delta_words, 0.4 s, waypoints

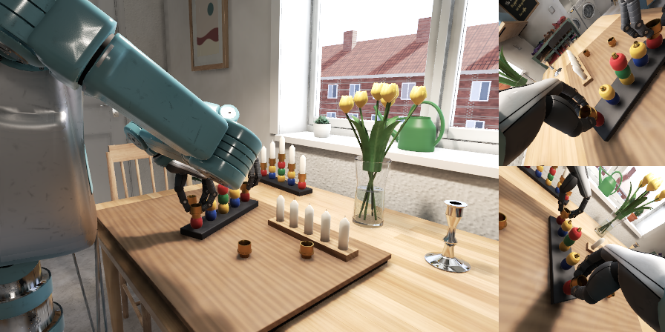R -136 277 760, 0 100 0, 95 0 32, 19, tips 13 29 124, 24 59 124, 7 67 125. L -10 277 957, 0 100 -1, -69 1 72, 19, tips 21 -29 124, 24 -66 126, 5 -60 124. Base. Camera 374, 0 23 97, 100 0 0

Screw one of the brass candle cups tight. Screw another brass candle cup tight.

R right 2 up 1 near 2 ccw 2 open 3t499498500i501502500m500502500 L left 2 near 1 tipaway 1 ccw 2 open 2t506501499i500499500m499498500 B500500500
